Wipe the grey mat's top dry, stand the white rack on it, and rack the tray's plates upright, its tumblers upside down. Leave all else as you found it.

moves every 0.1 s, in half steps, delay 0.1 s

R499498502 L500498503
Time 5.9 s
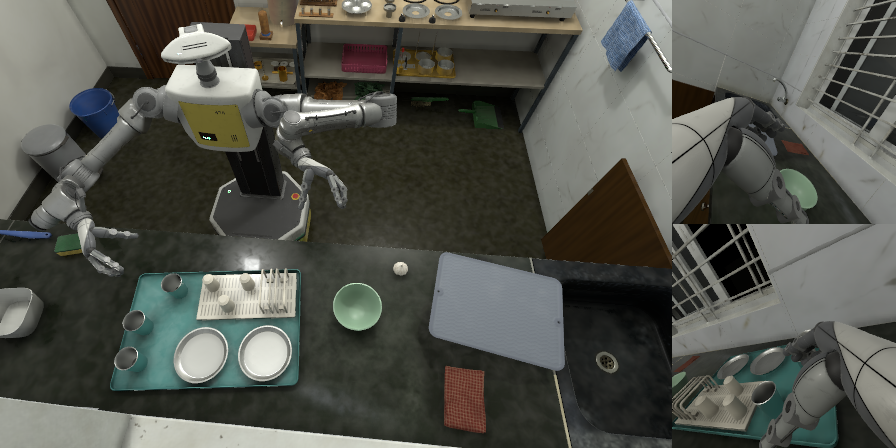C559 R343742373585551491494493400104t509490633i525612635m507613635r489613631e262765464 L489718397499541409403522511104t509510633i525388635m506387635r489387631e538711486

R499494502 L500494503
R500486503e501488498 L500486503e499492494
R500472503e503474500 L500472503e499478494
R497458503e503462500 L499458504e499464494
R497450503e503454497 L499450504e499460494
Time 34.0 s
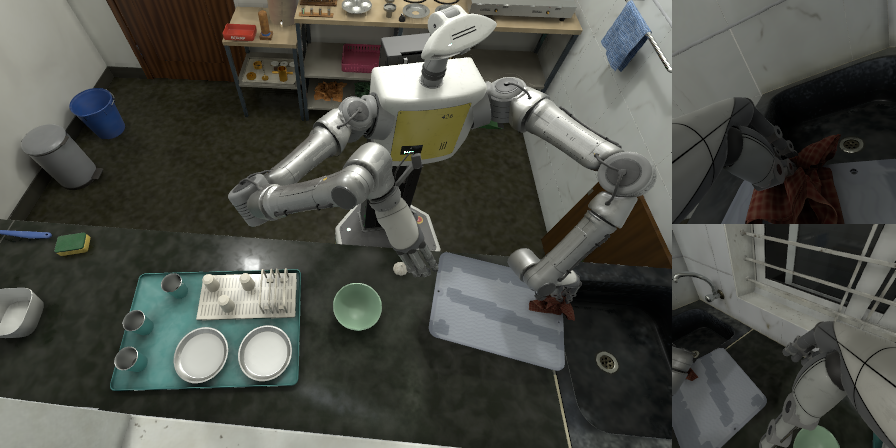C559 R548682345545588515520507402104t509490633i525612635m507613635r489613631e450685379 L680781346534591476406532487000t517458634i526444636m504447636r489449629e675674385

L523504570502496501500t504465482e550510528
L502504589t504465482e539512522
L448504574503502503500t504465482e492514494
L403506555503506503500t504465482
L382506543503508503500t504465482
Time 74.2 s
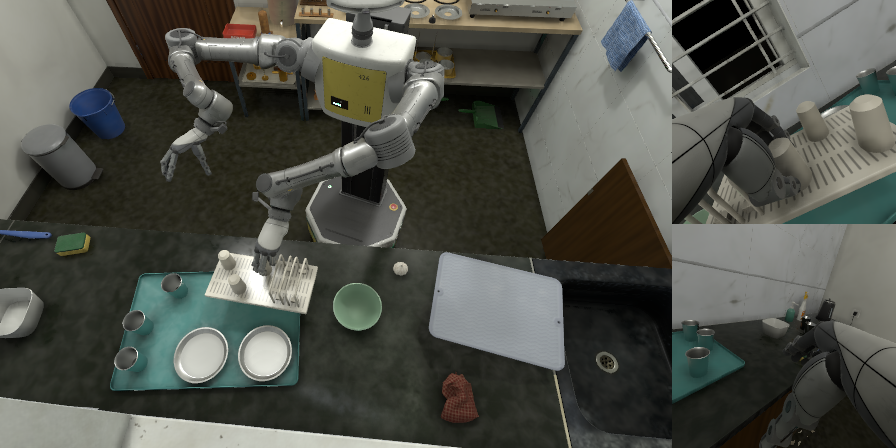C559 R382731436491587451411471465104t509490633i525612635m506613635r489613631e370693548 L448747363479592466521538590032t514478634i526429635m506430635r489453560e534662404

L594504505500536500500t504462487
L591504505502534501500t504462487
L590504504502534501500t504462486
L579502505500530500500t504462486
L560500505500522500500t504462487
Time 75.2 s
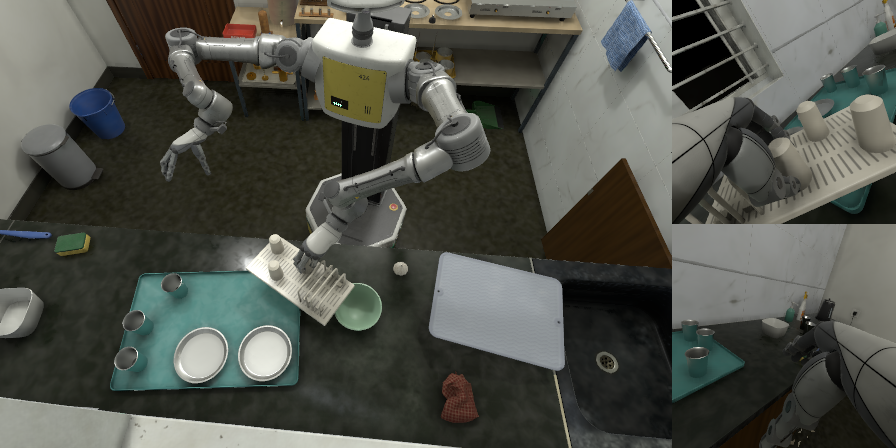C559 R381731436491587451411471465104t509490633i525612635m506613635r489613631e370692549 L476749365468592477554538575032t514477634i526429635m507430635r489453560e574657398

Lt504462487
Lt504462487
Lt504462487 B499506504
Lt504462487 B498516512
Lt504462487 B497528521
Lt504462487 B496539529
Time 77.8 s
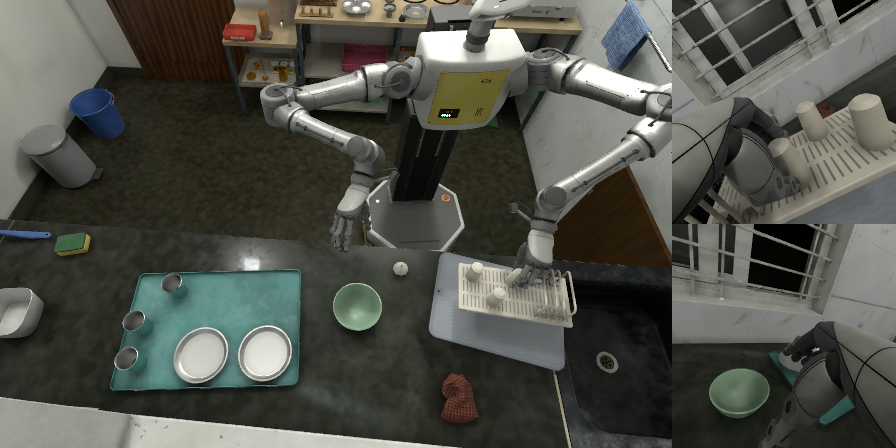C559 R515730376512587452434471431104t509490633i525612635m506613635r489613631e458693473 L631749351480592466518538591032t514477634i526428636m506430635r489453560e706657421

Lt502462487
Lt502462487
Lt502462487
L503498503t502462487
L503512503500502503500t502462487
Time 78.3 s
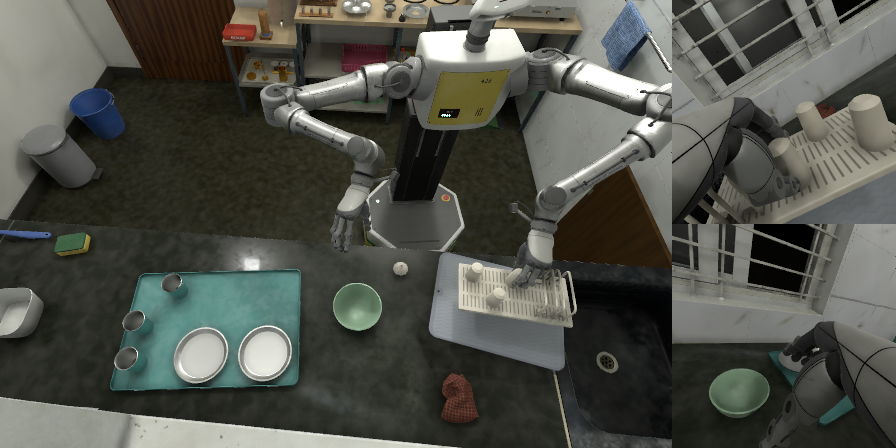C559 R515731376512587452434471431104t509490633i525612635m506613635r489613631e458692473 L631749351480592466518537591032t514477634i526428636m506430635r489453560e706657421

L500530503502504504500t502462487
L500550503503506503500t502462487
L502564501505506504500t502462487
L502568501503506505500t502462487
L503562503502504504500t502462487e513572490
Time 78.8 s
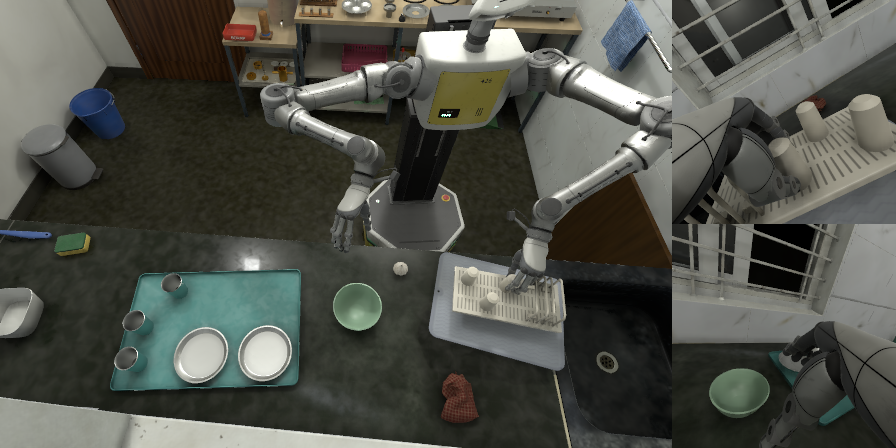C559 R515731376512587452434471431104t509490633i525612635m506613635r489613631e458693473 L631761351477593470521535592032t514477634i526428636m506430635r489453560e707665419

L502550504t502462487e519576495
L502538504t501462487e523570501
L503526503499500502500t501462487
L503518503t501462487
L500508503t501462487
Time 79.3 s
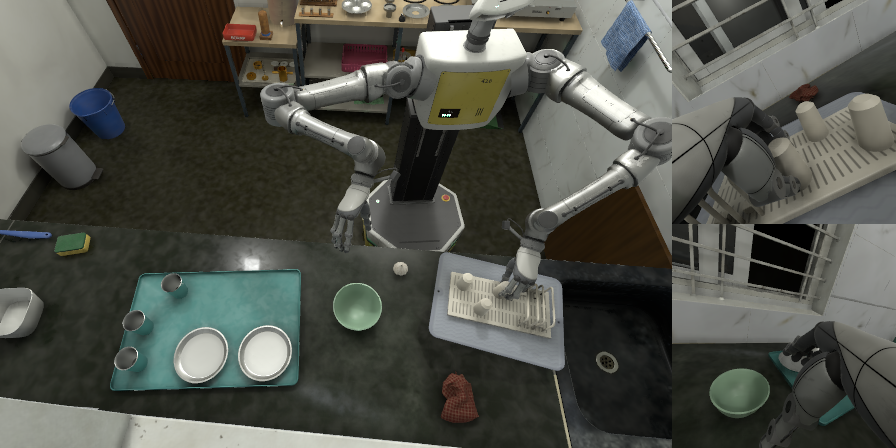C559 R515730376512587452434471431104t509490633i525612635m506613635r489613631e458692473 L631773351475593472522534592032t514477634i526428636m506430635r489453560e711681418

Lt501462487
Lt501462487
Lt501462487
L502504504t500470491i498518494m500511496
Lt500488498i499507498m500504499
Lt500501500i499500500m500500501
Li499499500m500499500
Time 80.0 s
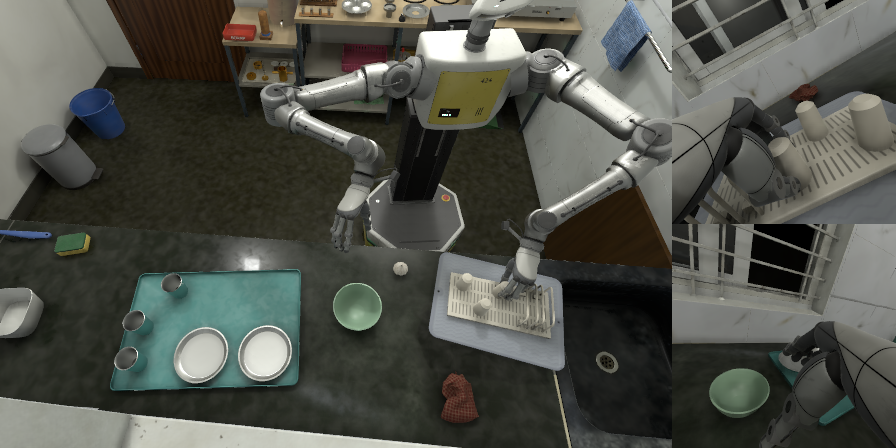C559 R515731376512587452434471431104t509490633i525612635m506613635r489613631e458693473 L630774351475592471522535591034t514478634i526428636m506429635r489453560e711682418

hold
Lt500501500i500500499m500500499
Lt500502500i500498500m500498500
Lt499504500i500494500m500493500r500501503
Lt499505500i500490500m500489500r500501505
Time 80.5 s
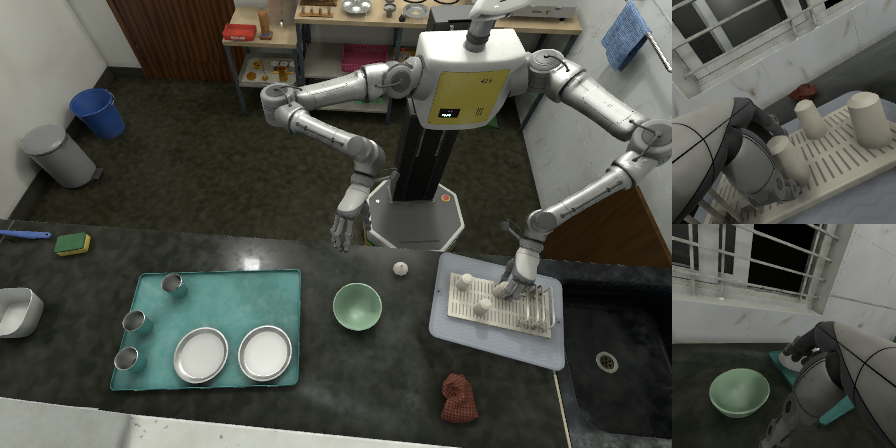C559 R515731376512587452434471431104t509490633i525612635m506613635r489613631e458693473 L630774351475592471522534591039t514480634i526424636m506426636r489453560e711683418

Lt499505500i500490500m500489500r500501506
Lt500502500i500495500r500501506
Lm501498500r500501505
L502496501t500499500r500502504
L503478503
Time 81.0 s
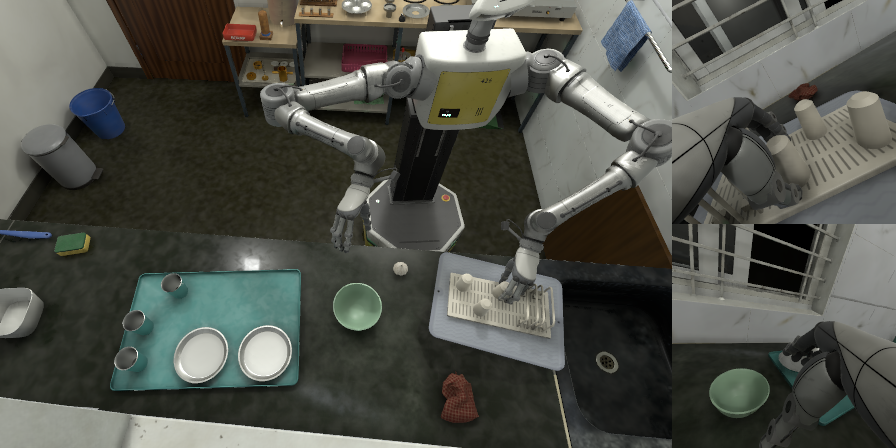C559 R515731376512587452434471431104t509490633i525612635m506613635r489613631e458692473 L630774351475592471522534591055t513485634i526414636m507414636r489455569e712683418

L505456504
L501428506500498500500
L492412506501494498500
L458422504501484496500
L426448499502472491500e401460466
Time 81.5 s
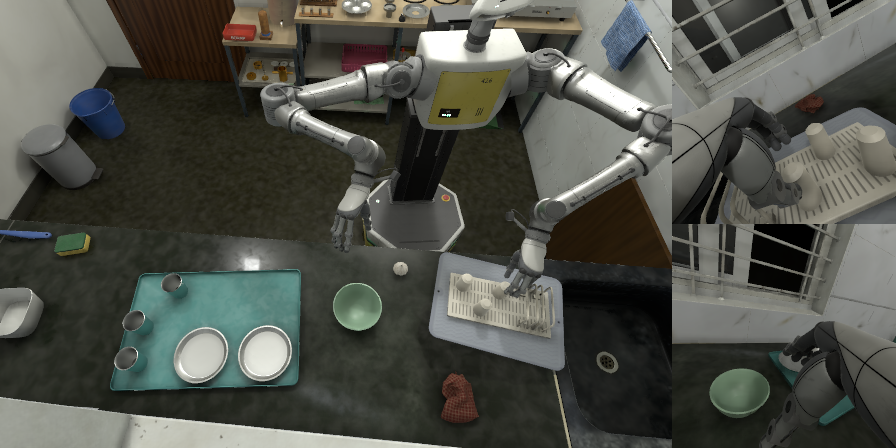C559 R515730376512587452434471431104t509490633i525612635m506613635r489613631e458692473 L629759351476593470519534592054t513484634i526414636m507414636r489457571e712672419

L403468496502466488500e368476457
L396476495500462487500e357490461
L394478497499462489500e350502468
L398478499500462490500
L402480497500462490500
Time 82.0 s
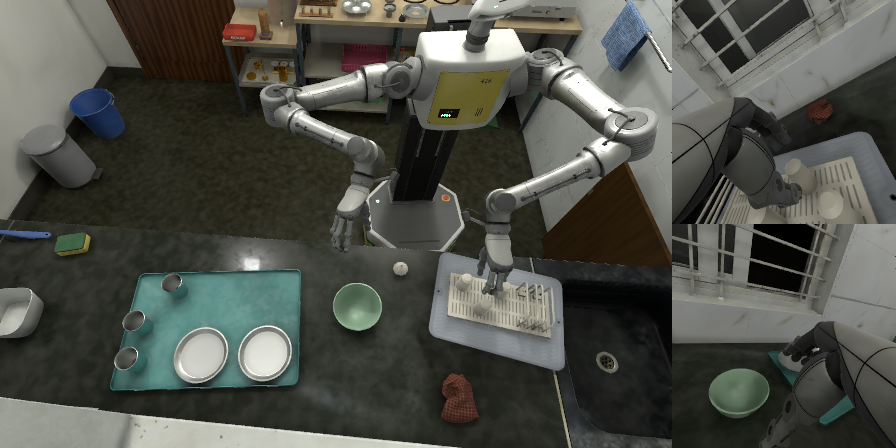C559 R515731376512587452434471431104t509490633i525612635m506613635r489613631e458693473 L605752349495594467492533594054t513484634i526414636m507414636r489457571e682666411

L404482497500464490500
L422484498499472492500
L443488500499480494500
L472492500498488496500
hold
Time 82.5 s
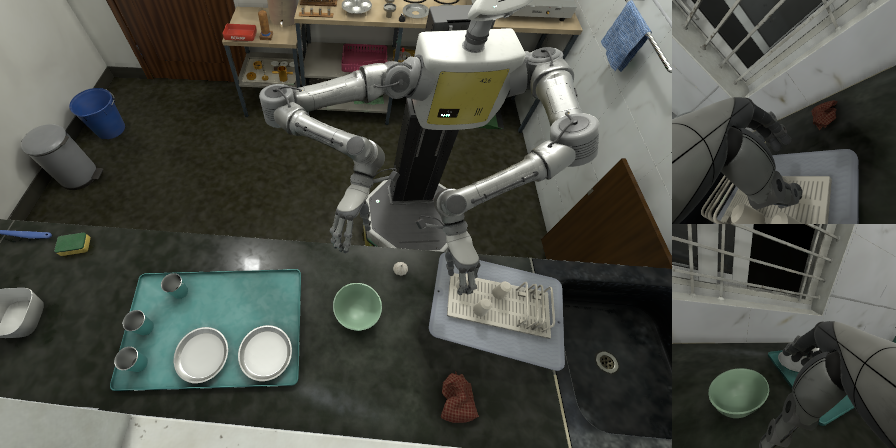C559 R515731376512587452434471431104t509490633i525612635m506613635r489613631e458693473 L585748348510594469471533590054t513484634i526414636m507414636r489457571e650670410

hold
L503498503
hold
hold
hold
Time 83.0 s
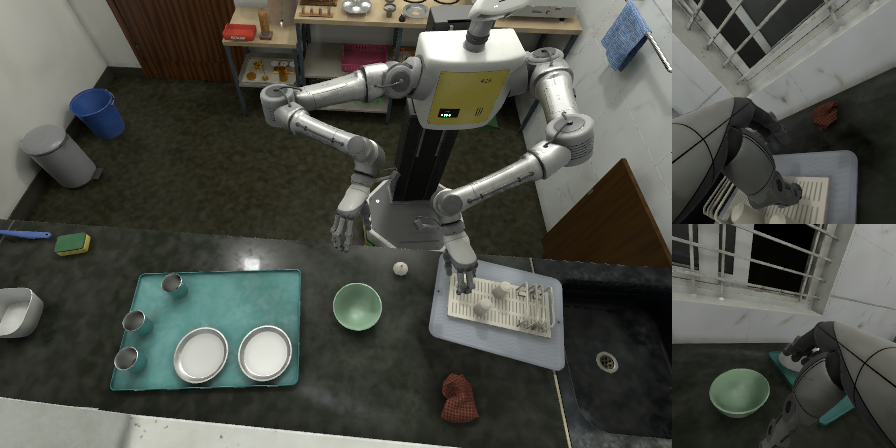C559 R515731376512587452434471431104t509490633i525612635m506613635r489613631e458693473 L585748348511594468470534589054t513484634i526414636m507414636r489457571e647670411

L503500503
hold
hold
hold
B501498499
B504493496
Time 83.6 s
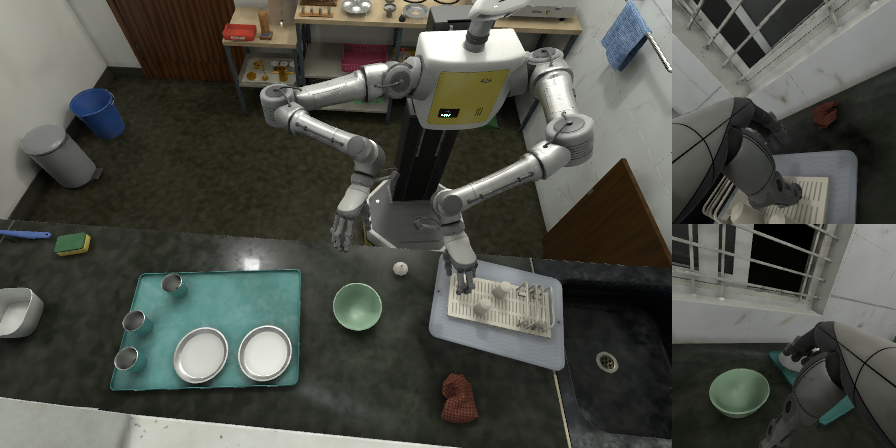C559 R515731376512587452434471431104t509490633i525612635m506613635r489613631e458693473 L585748348511594468470534589054t513484634i526414636m507414636r489457571e647670411

B510484490
B516474484
B521465479
B525457474
B528450470
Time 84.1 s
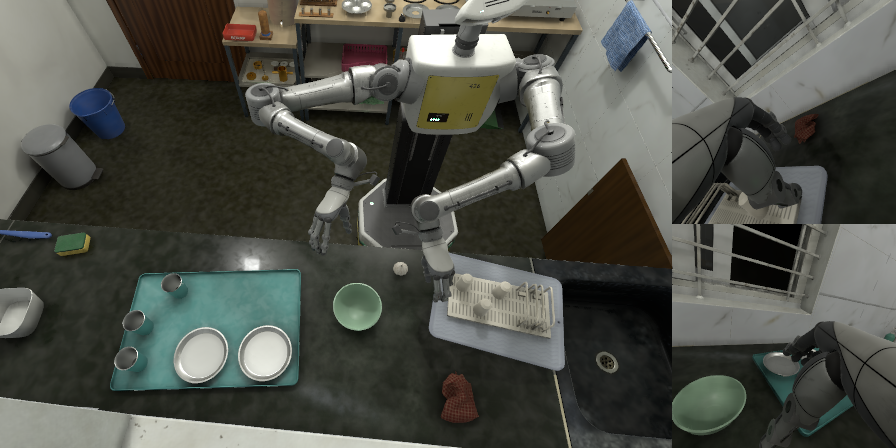C559 R496731373509587451431471434104t509490633i525612635m506613635r489613631e446693473 L564748342509594468475534591054t513484634i526414636m507414636r489457571e633671403

B531445466
B533442464
B534439463
L503498500 B534438463
B535439464
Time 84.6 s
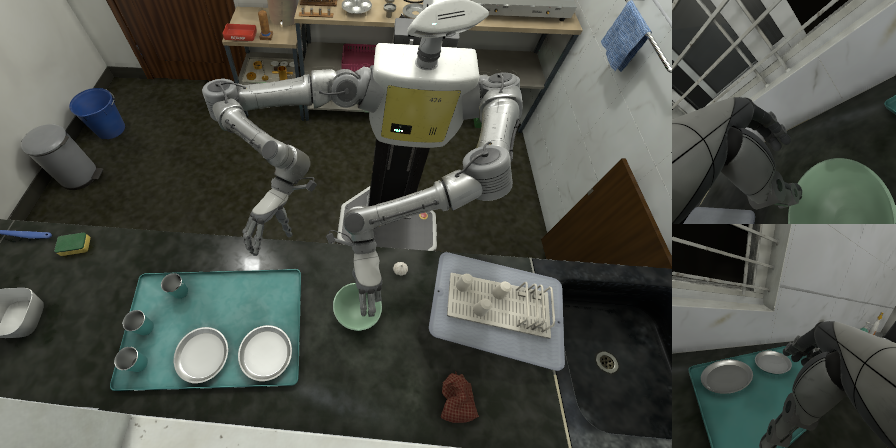C559 R450729373503587450423470444104t509490633i525612635m506613635r489613631e413693477 L513747333505594466486534593054t513484634i526414636m507414636r489457571e589671385

B533442464
B531446467
B527452471
B523459474
B518464477
